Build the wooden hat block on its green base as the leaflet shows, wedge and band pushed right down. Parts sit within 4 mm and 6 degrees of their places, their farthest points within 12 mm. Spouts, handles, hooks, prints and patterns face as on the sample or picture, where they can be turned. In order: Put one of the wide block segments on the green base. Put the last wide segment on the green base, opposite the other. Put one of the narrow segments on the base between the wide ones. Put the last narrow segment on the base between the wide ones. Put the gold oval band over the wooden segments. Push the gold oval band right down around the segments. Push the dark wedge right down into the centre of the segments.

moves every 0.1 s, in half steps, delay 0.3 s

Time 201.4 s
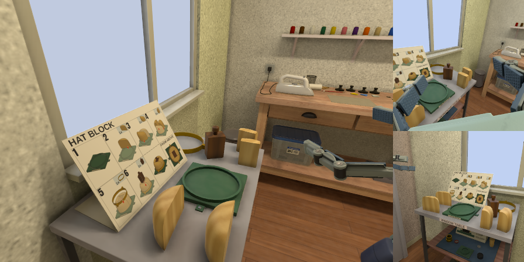C525 R567538338473507596590465527138e627456281

hold
B504502500
B513506500
B525512500
B537517501
B547522501
B553525501
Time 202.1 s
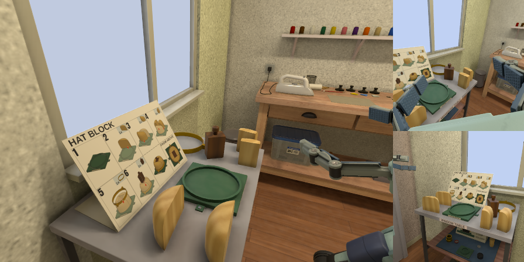C525 R562537338473507596590465528138e621455281

B556526501
B555526501
B551524501
B544521501
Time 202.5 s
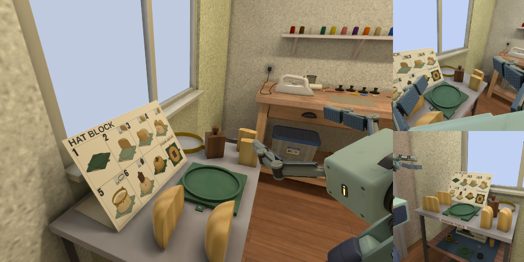C525 R537538337473507596589465528138e597455281

B536517501
B525512500
B513506500
hold
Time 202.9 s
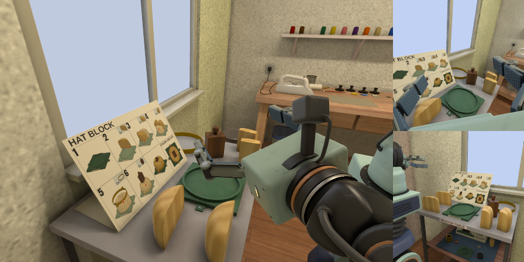C525 R515538337473507596589465528138e575456281

hold
hold
hold
hold
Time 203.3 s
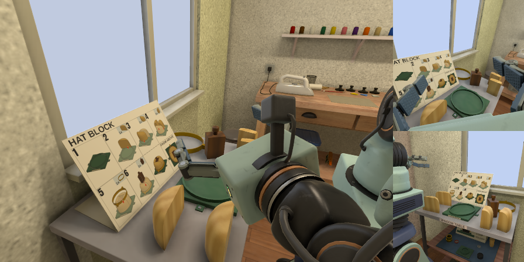C525 R512538337473507596590465528138e571456281

hold
R489514503496504500460
R478528505489508498460
R471538508480514497460
R469542509471520498464
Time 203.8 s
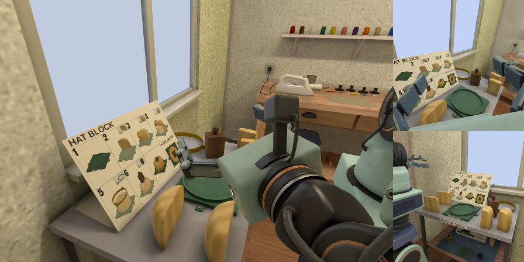C525 R512538337473507596589465528138e571456281

R469544509468522499500
R467544508469520500500
R468544506468520502500
R468544506467522503500
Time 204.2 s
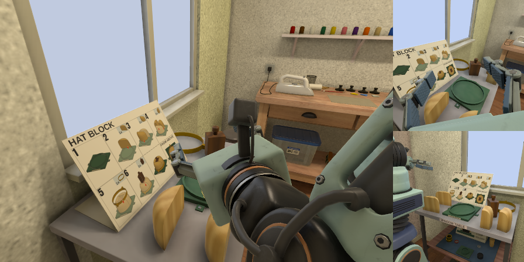C525 R505546338485523596592468522094e562457283

R467544508466522505500
R467544508468522506500
R470544507469522509500
R467544508470520510500
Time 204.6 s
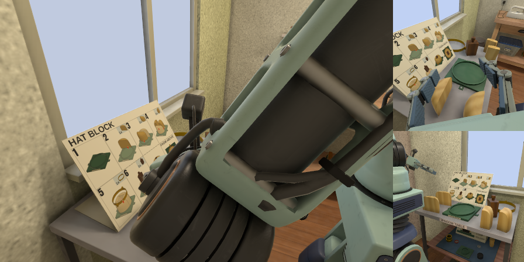C525 R498556340501545589595473513092e554459289

R467542508470520510500
R470544507471522513500
R470544507472522515500
R469544509472520515500
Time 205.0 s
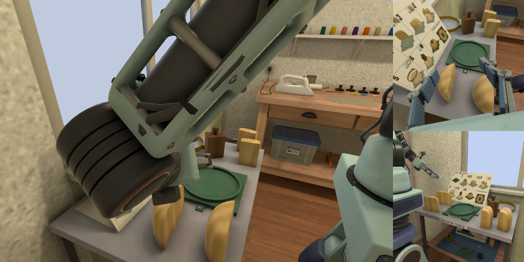C525 R492565341510562578598480503092e548460293

R469544509472520515500
R471544508473522516500e478506531
R476542508477520518500
R478540510479518518500
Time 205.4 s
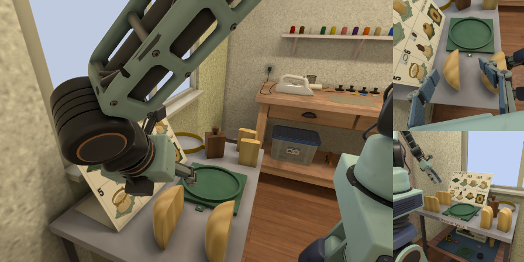C525 R484576343515580558599490489092e539462303

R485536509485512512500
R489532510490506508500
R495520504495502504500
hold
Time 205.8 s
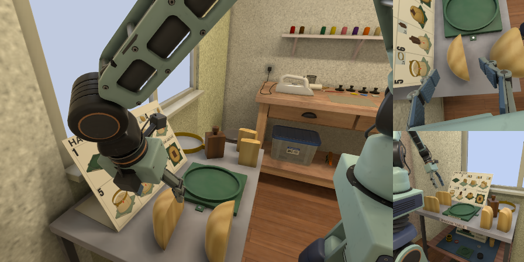C525 R479585345512590542597498475092e535464309

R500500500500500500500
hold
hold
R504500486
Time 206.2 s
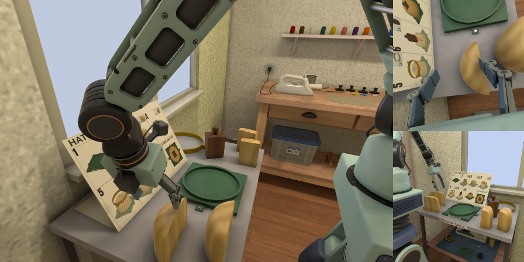C525 R478588346511592539596500473092e534464310

R508500468
R513500449
R515500441503502499500
R512498446
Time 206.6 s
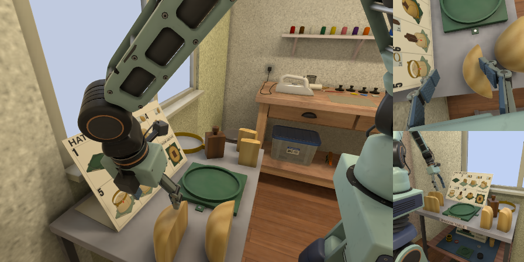C525 R478588344511592539596500473092e535464309

R508498460
R504500482
hold
R500500500
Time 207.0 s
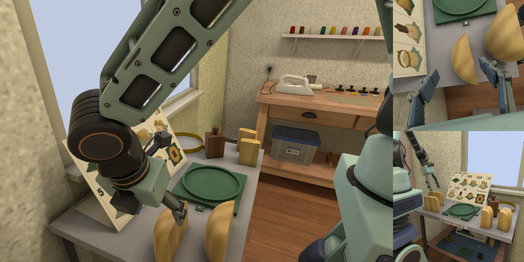C525 R481588334511591540596500473092e537464304

hold
R500502500
R501516506
R504532512
R506546520
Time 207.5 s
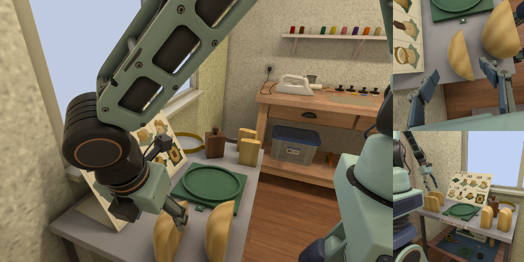C525 R482588331512591540596500472092e537464303

R507554523
R508558524
R507554523499500502482
R506540518e482522498
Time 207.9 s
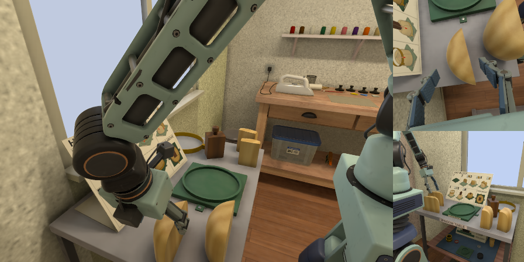C525 R483596334512591540596500472092e533468303

R504526512e489516495
R501514506500500500500
hold
hold
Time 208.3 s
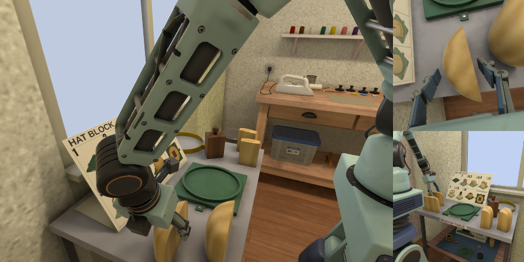C525 R484606339511591539596500472074e529473303

R501500498500500500474
R500500500
R500500500
hold
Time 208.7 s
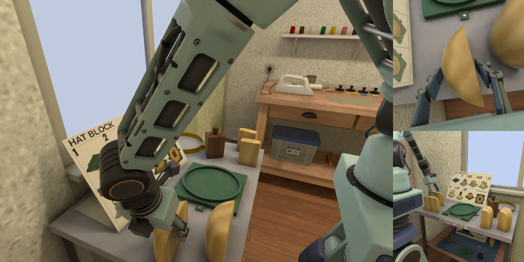C525 R484607339512591539596500472074e528473303

hold
hold
hold
hold
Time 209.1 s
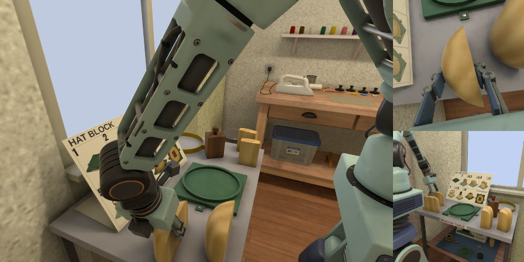C525 R484607339512591539596500472057e528473303

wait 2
R500482500
R501460503
R506434520500502500500
R512420541
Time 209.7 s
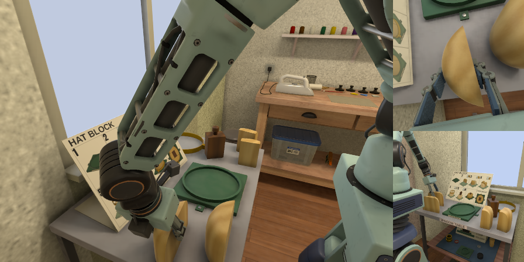C525 R484607339512591539596500472056e529473303

R516428564500504500500
R524446583
R525462596501504498500
R527472600500506500500
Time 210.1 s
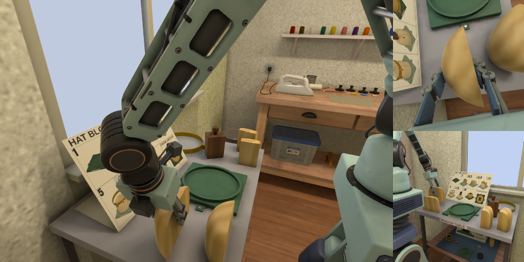C525 R486593345511591539596500471056e536462310

R527480600e505488541
R527484600501504498500e502494539
R526488601501504498500e500498542
R526492601502504501500
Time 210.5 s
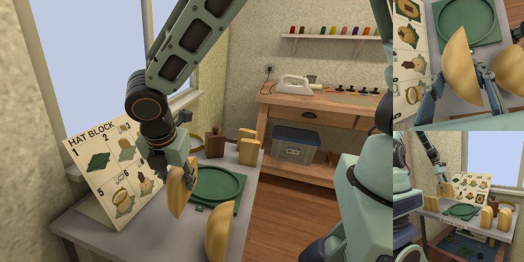C525 R491586366513592538595500468056e539457320

R527498600502504501500
R526506591
R518518565501502498500
R510526537
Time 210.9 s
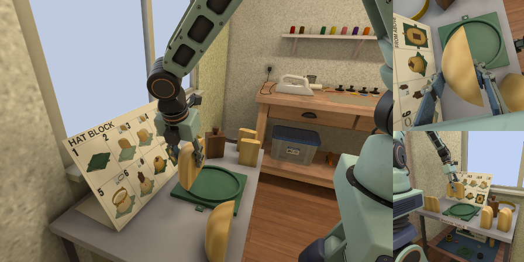C525 R497584388514592538594500465056e539457330

R503518514
hold
hold
hold
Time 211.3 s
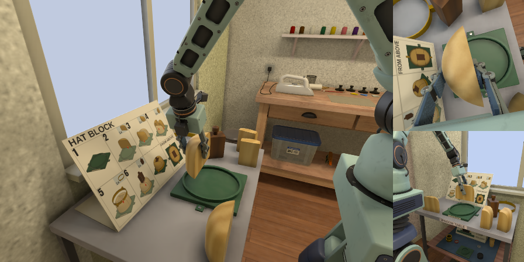C525 R500589401515591538593499464056e535461336

hold
R498512499
R498528499
R498542499502502501500
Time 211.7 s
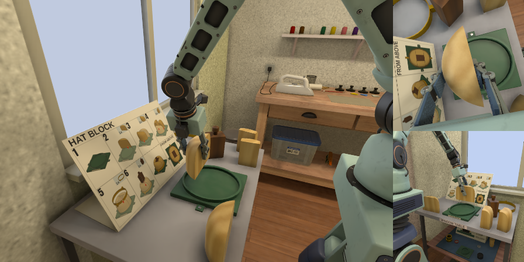C525 R500589401515591538593499464056e535460336

R500544500
R498538499
R498528499
R497520501
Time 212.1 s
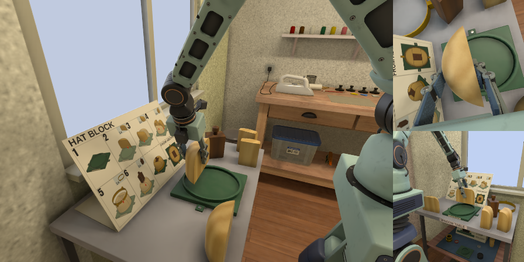C525 R500595401515591538593500463056e532464336

R497516501
R497508501
hold
R498500499
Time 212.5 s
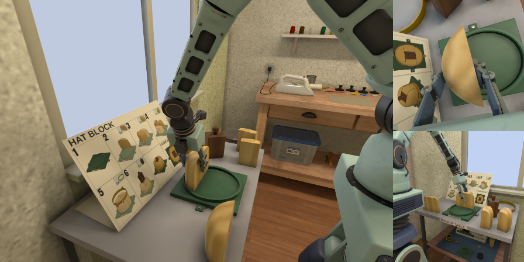C525 R500603401515591538593500463056e527469337

hold
R500502500499500502521
hold
hold
hold
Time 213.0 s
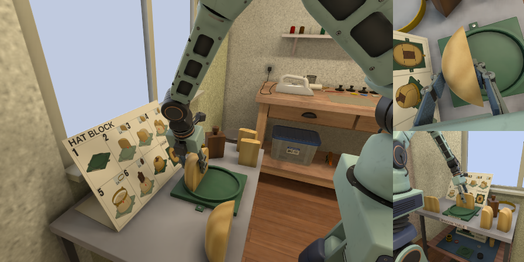C525 R499603401515591538593500463056e527470337

hold
hold
R499496497
R496480491
R493460484
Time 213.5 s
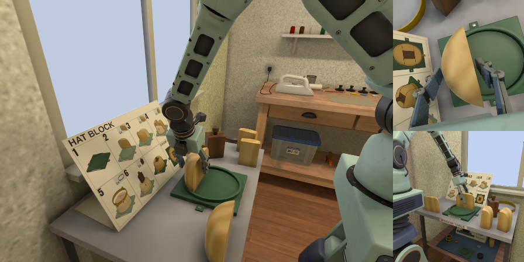C525 R499603401515591538593500463077e527469337

R490438475
R488422467e540458471
R490430470
R492450479
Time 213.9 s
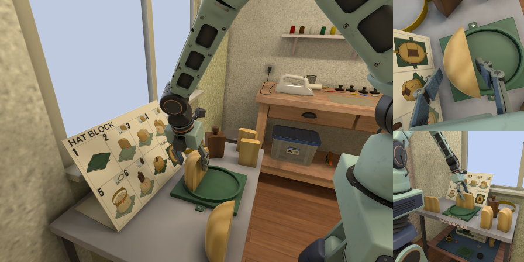C525 R498595398514591538593501463077e531464335

R494474491
hold
R500502500
hold
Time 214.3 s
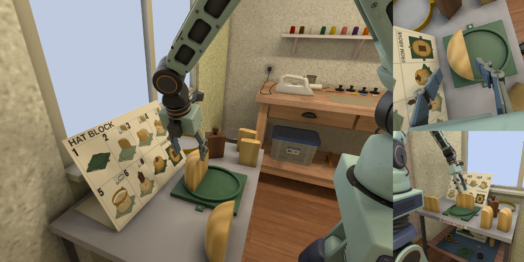C525 R496584393514591538593501463077e537458331

hold
hold
R506486490494498501515
R512472477488498504500
R525472457476498508500
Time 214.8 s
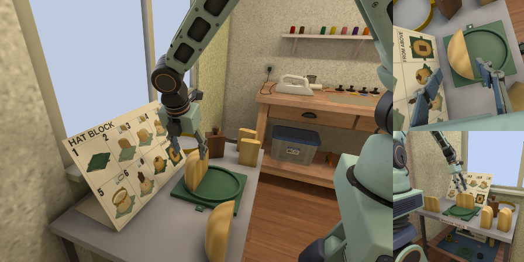C525 R496584393515591538593500463077e538458331

R534484438467498512500
R540494428463496514500
R541502427463496514500
R541506427461496513500
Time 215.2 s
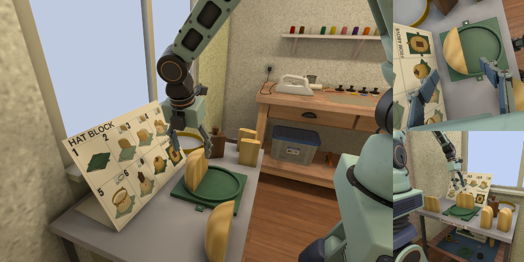C525 R499580387511595529593500464092e545453334

R538510427462498512500
R538514427462498512500
R537516426461496513500
R532520433464496513500
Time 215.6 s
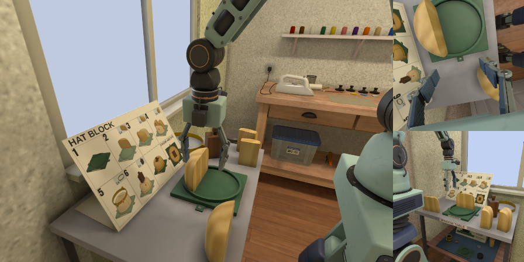C525 R509580370499600499594500467092e562444342

R527526441468498510500
R516530456477498507500
R507528469486498503500
R503518483492500502500
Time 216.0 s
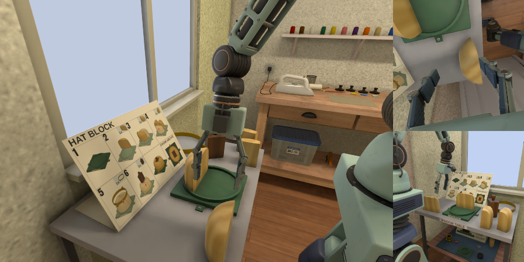C525 R517584355491596473595500469092e565444349

hold
hold
hold
R497514493e484506499
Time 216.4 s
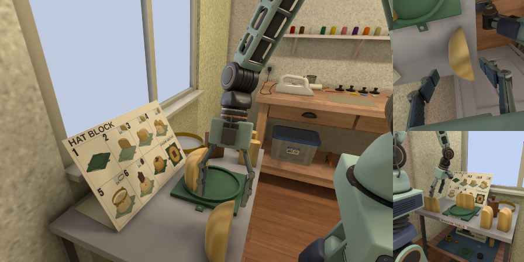C525 R518588349489593464595500470092e563446353

R496530488501500498500
R494546482
R494554480
R496556481
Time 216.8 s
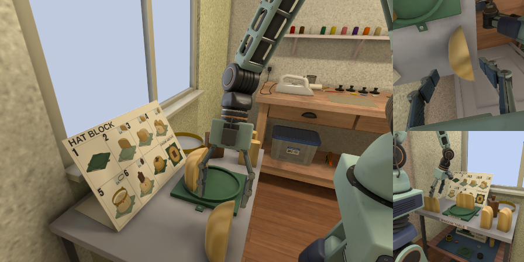C525 R518590348489593464595500470092e559448353

R496552481502500501481
R495540485
R497526489
R497514493500500500500
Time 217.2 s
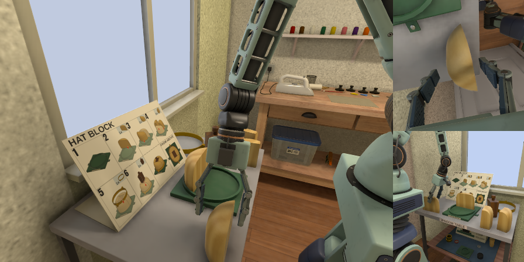C525 R517602344489593464595499470092e551455360

hold
hold
R502498501500500500475
hold
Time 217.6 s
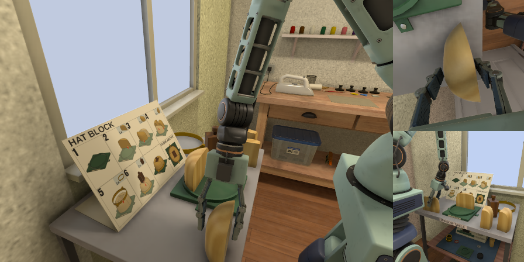C525 R516607342489593465595500470073e548458363

hold
hold
hold
hold
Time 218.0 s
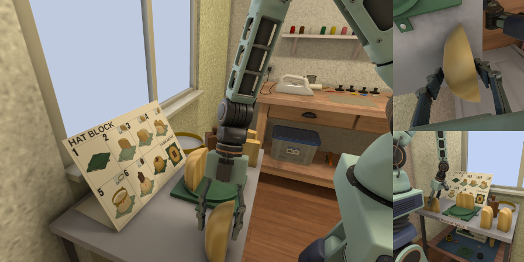C525 R516607342489593465595500470062e548458362

hold
hold
hold
hold
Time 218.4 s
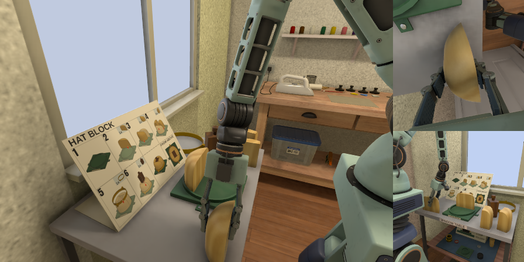C525 R516607342489593465595500470056e548458362

R496486500500502500500
R493470500500506500500
R492464502500516500500
R490466501500526500500
R485468502500534500500
